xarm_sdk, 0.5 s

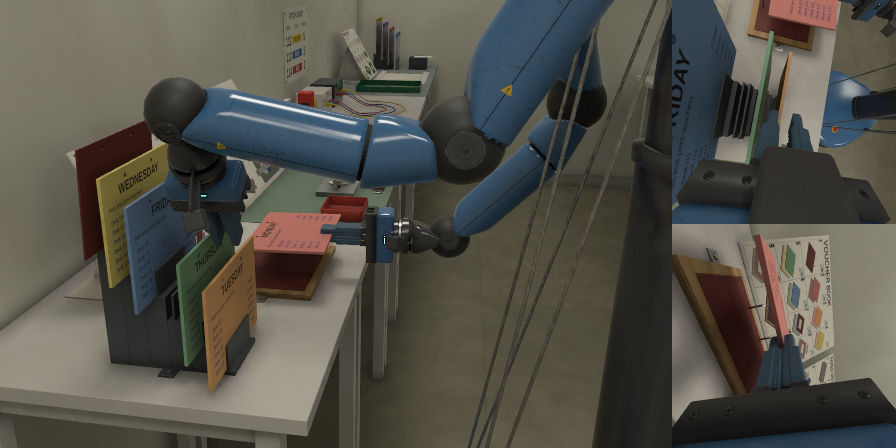R 395 -253 88, 99 -17 -1, 1 -2 100, 4. L 540 50 204, -14 -51 -85, -98 20 4, 16. Base. Camera 415 933 533, -3 -94 -34, -100 3 0
right.set_servo_cartesian([395.3, -252.9, 88.0, 90.8, -0.7, 80.4])
right.set_gripper_position(40)
left.set_servo_cartesian([539.7, 50.2, 203.7, 177.3, -31.9, -100.0])
left.set_gripper_position(142)
base.move(0.0, 0.0, 0.0)

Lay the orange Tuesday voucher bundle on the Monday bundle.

right.set_servo_cartesian([401.3, -261.8, 77.1, 95.0, 0.1, 78.1])
right.set_gripper_position(3)
left.set_servo_cartesian([542.3, 50.7, 187.6, 180.1, -31.0, -102.4])
